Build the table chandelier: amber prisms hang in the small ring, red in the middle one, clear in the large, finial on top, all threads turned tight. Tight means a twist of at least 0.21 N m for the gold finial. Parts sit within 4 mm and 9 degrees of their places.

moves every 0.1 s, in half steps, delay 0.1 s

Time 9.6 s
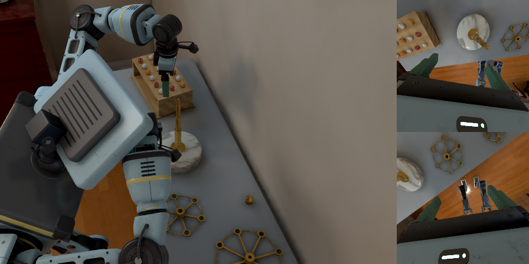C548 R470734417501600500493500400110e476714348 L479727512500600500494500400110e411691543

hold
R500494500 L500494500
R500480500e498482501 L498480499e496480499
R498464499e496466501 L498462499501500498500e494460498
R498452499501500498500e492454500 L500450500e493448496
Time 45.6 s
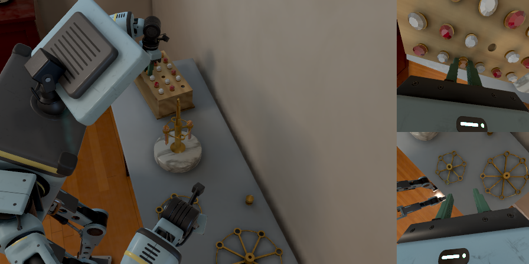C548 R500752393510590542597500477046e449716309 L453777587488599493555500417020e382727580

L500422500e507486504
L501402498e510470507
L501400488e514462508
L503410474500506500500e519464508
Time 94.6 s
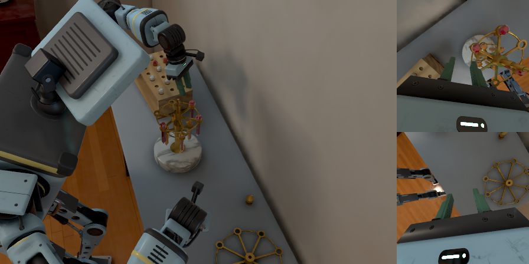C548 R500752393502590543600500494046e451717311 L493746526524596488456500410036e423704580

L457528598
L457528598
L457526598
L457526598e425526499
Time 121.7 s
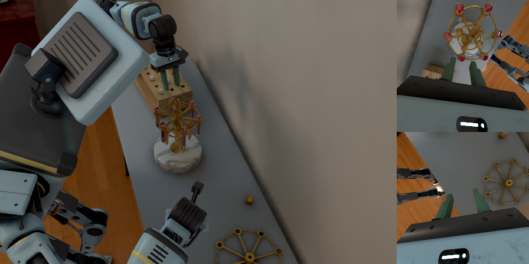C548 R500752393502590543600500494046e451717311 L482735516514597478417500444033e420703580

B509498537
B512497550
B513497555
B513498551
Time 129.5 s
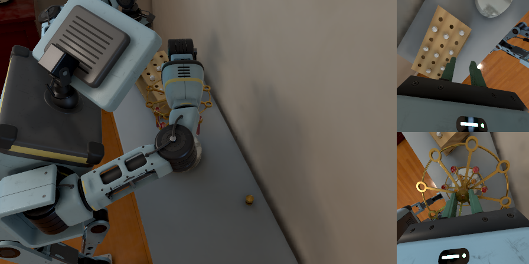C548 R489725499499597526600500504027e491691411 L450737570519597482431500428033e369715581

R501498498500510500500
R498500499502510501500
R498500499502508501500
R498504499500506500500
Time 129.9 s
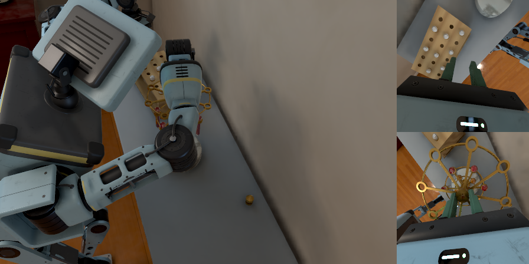C548 R489725499501597526600500496027e491691410 L450737570519597482431500428033e369715581

R500508500500504500500
R500504500500502500500
hold
R498496499
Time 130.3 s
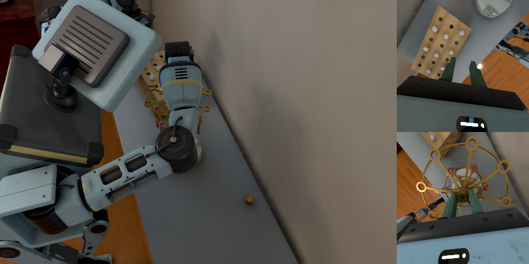C548 R489727499502597526600500493027e491692410 L450737570519597482431500428033e369715581

hold
hold
hold
R499502498
R499504498
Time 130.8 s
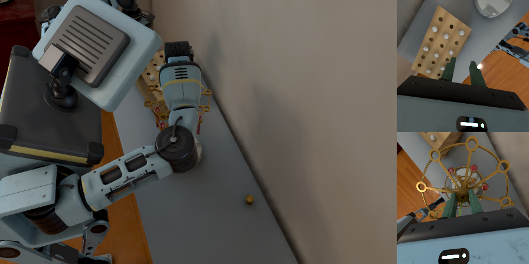C548 R489727499502597526600500493027e491692410 L450737570519597482431500428033e369715581

R501504498
R500502500
R499500502
R499500504
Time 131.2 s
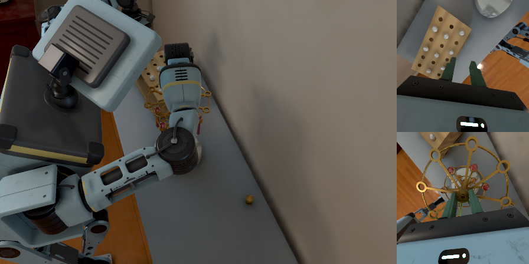C548 R489729499502597526600500493027e491693410 L450737570519597482431500428033e369715581

R499502502
R500504500
hold
hold
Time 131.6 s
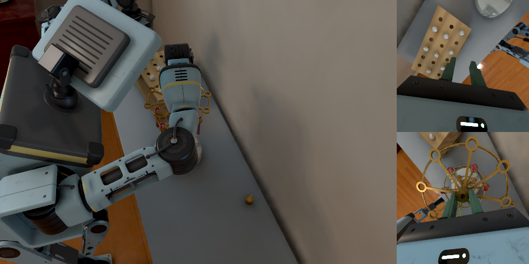C548 R489729499502597526600500493027e491693410 L450737570519597482431500428033e369715581

R498498499
hold
R500500500
R500508500
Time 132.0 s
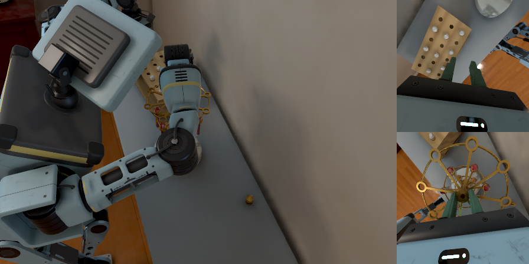C548 R489730499502597526600500493027e492693410 L450737570519597482431500428033e369715581

R500518500
R500520500
R500518500500500500518e502502501
hold
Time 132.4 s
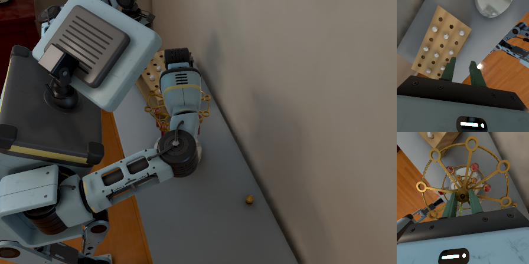C548 R489734499502597526600500493027e492695410 L450737570519597482431500428033e369715581

R500500500
L500498500
hold
hold
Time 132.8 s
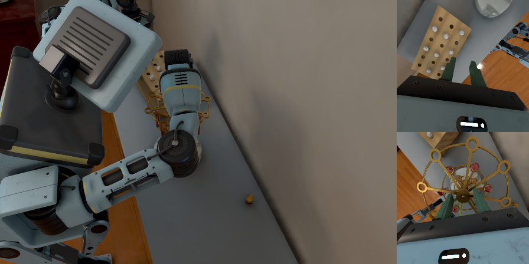C548 R489734499502597526600500493045e492695409 L450737570519597482431500428033e369716581

hold
hold
hold
hold
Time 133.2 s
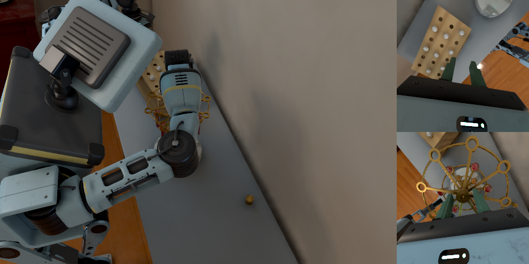C548 R489735499502597526600500493045e492695409 L450737570519597482431500428033e369716581

hold
hold
R501476498 L511518491497494497503
R503456490 L526540483496488493500
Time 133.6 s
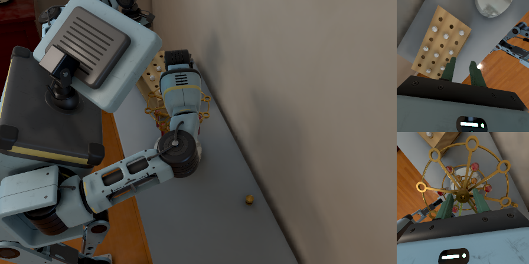C548 R489735499502597526600500493045e492695409 L450737570519597482431500428033e369716581

R510470465 L536556475493482490500
R521496437 L542566471491480487500e487500496
R529512417 L547572468492478485500
R531518407 L548574466490478485500
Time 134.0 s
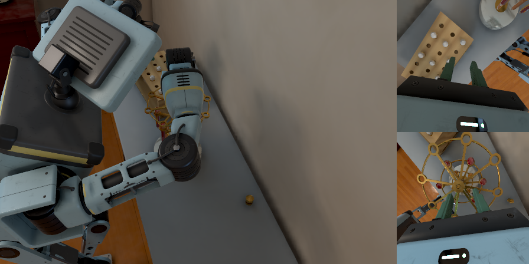C548 R491729492502597526600500493045e494693402 L458749565528594480440501420036e367717581

R530522405 L544570469489478486500
R530520407e513516406 L538564476491482487500
R532520405e507514406 L523552484496488493500
R532520405e501518404 L510538493
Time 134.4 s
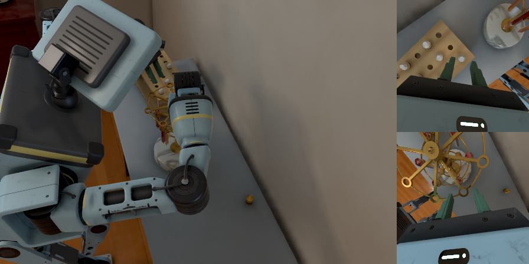C548 R498733471502596526600500493045e499697381 L467765558540589479454500411036e368717581

R531522403e495522409 L505520497
R531520403e489522409
R530520405e483520409
R531520407e477516414
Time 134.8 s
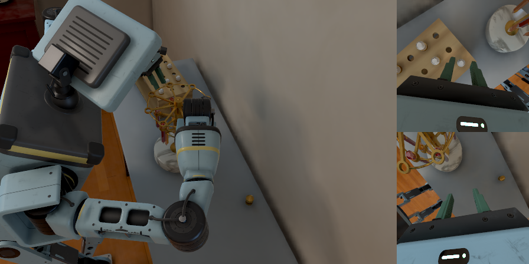C548 R505738449502596526600500493045e498702360 L469770557542589479456500410036e370717581

R531520407
R531522407
R528528412
R524532426
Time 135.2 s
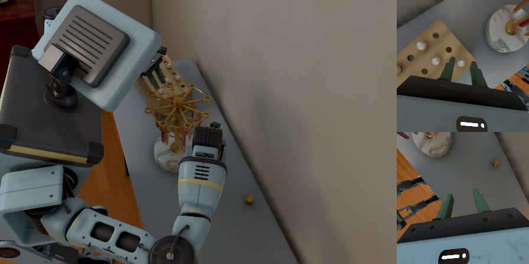C548 R512743428502597526600500493045e492706341 L469770557542589479456500410036e370716581

R515540455
R505544483
R501530496
hold
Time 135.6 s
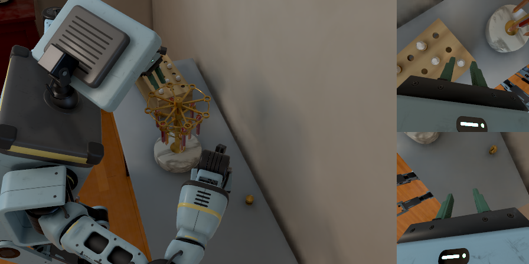C548 R515751417502597526600500493045e487712332 L469770557542589480456500410036e370716581

hold
hold
L500518500
L502536501
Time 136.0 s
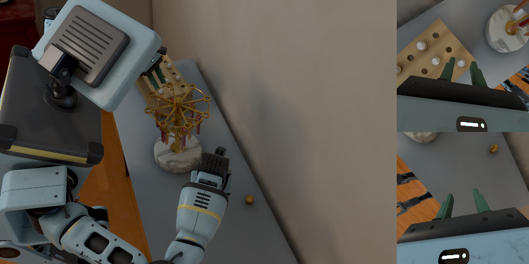C548 R515752417502597526600500493045e487712332 L469770557542589480456500410036e370716581

L501538502
L502530501
L500518500
hold
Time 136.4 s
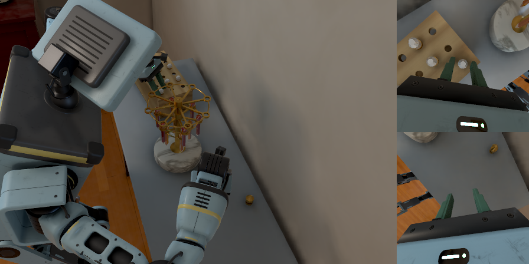C548 R515752417502597526600500493045e487712332 L469778557542589479456500410036e371716582

hold
L500500500498500499464
hold
hold
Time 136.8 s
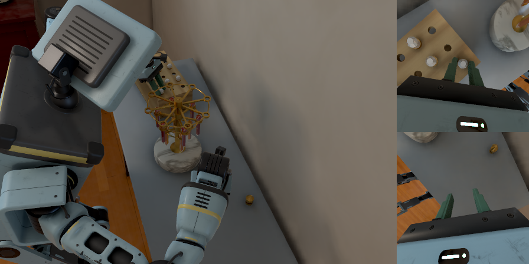C548 R515752417502597526600500493045e487712332 L469778557542588479456499410022e371716582

hold
L500496500
L500474500
L500448500
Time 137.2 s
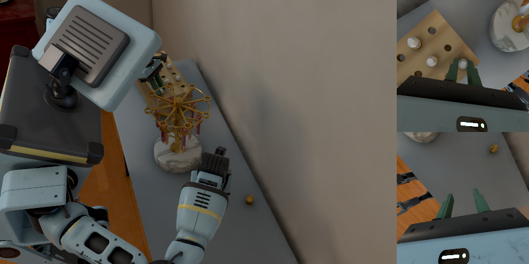C548 R515752417502597526600500493045e487712332 L469778557542588479456499410021e371716582

L501422498
L502404499
L505394497
L511394491
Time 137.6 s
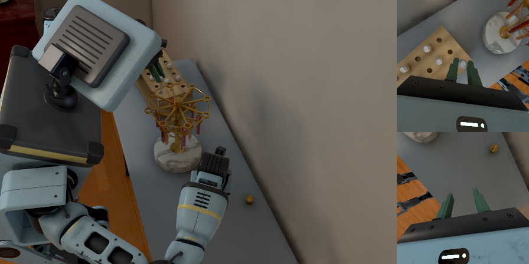C548 R515752417502597526600500493045e487712332 L469759557542588479456500410021e370717581

L527400479
L541406468
L549410460
L552412459
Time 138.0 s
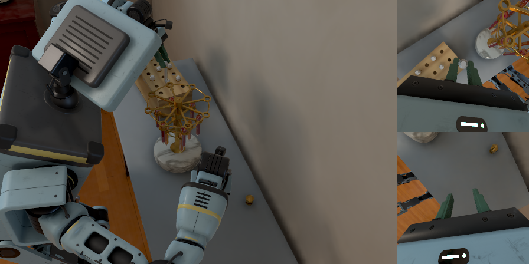C548 R515752417502597526600500493045e487712332 L476736552542589479456500410021e379711584

L552414459
L552414457
L556420452e579446488
L559430442
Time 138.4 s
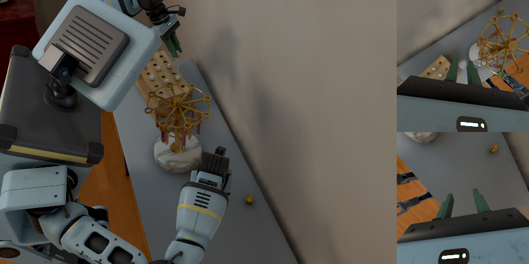C548 R515752417502597526600500493045e487712332 L487717542542589479456500410021e396698583

L562448431
L562464422
L563482414
L561496412e576466460
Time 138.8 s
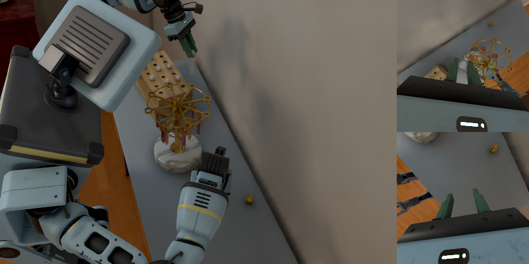C548 R515752417502597526600500493045e487712332 L501707526541589479456500410021e414686578

L558506415e572478461
L549514427e561484464
L531522453
L512528481
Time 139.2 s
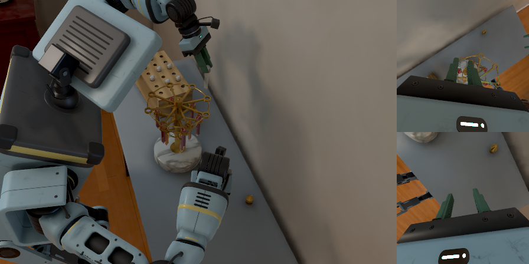C548 R515752417502597526600500493045e487712332 L513709509542589480456500410021e430680568

L503520497
L500506500
hold
hold
